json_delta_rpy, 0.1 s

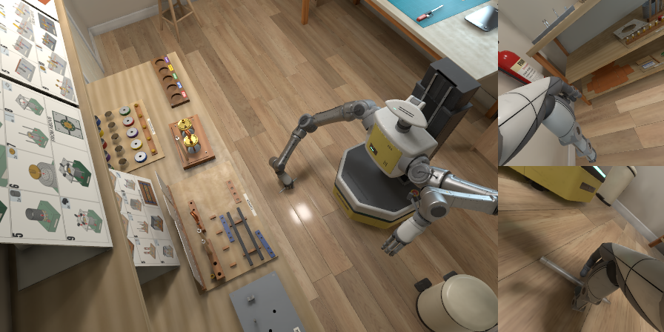R 509 -306 10, 0 0 -100, -29 96 0, 12, tips 16 31 122, 18 71 124, 7 47 80, -11 44 71. L 424 440 736, 0 0 -100, -97 -26 0, 104, tips 9 10 133, 25 -112 135, 6 -113 136, -11 -113 131. Base. Camera 1047 617 2061, -15 -50 -85, -91 41 -8

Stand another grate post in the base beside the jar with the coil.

{"right": {"position": {"x": -0.7, "y": -0.2, "z": -2.9}, "rotation": {"roll": 0.1, "pitch": 0.2, "yaw": 0.0}, "grip": 0.12}}
